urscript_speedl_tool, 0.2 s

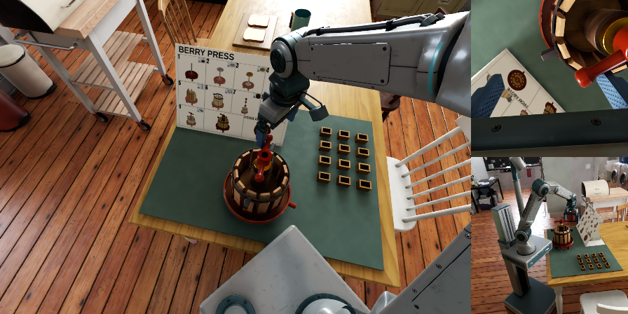R 105 483 351, 1 100 0, -71 1 -70, 110. Base. Head 52 61. Camera 763, 0 87 49, 100 0 0

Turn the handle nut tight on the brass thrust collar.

speedl(in_tool([0.130, -0.049, 0.004, 0.01, -0.02, -0.50]), a=5)
rq_move(0)
set_base([0.000, 0.000, 0.00])
set_head([0.00, 0.00])
